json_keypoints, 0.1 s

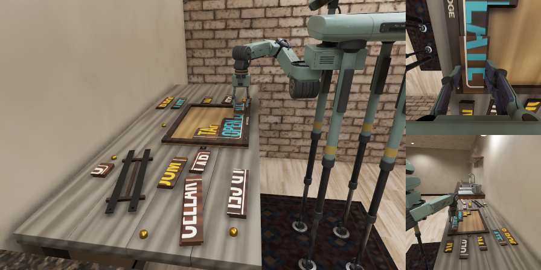R 514 -27 58, 0 -1 -100, 100 0 0, 48. Base. Camera 451 1241 479, 19 -89 -42, -98 -19 -4
{"arm": {"points": [513.8, -25.8, 177.9, 479.5, -27.1, 58.0, 547.5, -27.0, 57.8]}, "base": [0.0, 0.0, 0.000]}

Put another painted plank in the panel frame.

{"arm": {"points": [513.1, -23.5, 175.8, 484.2, -29.1, 55.9, 542.3, -29.0, 56.0]}, "base": [0.1, 0.1, 0.000]}
